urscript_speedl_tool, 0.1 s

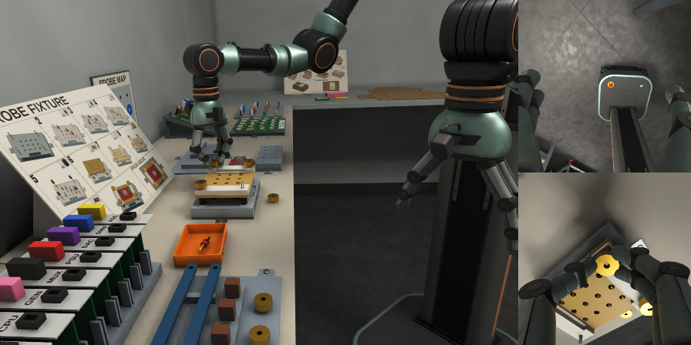R -127 267 825, 0 100 0, 67 0 74, 14, tips 0 -16 144, 12 15 145, -12 16 145. L 249 234 423, 0 100 0, -61 0 79, 126, tips 0 75 145, 12 -74 147, -12 -74 147. Base. Camera 348, -2 35 94, 100 5 0

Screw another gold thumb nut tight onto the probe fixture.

speedl(in_tool([0.004, -0.001, 0.000, 0.00, 0.00, 0.00]), a=5) # right
rq_move(254) # right
set_thumb([0.000, -0.011, 0.006]) # right
set_index([0.000, 0.000, 0.000]) # right
set_middle([0.000, 0.000, 0.000]) # right
speedl(in_tool([0.000, 0.000, 0.000, 0.00, 0.00, 0.00]), a=5) # left
rq_move(0) # left
set_thumb([0.000, 0.000, 0.000]) # left
set_index([0.000, 0.000, 0.000]) # left
set_middle([0.000, 0.000, 0.000]) # left
set_base([0.000, 0.000, 0.00])
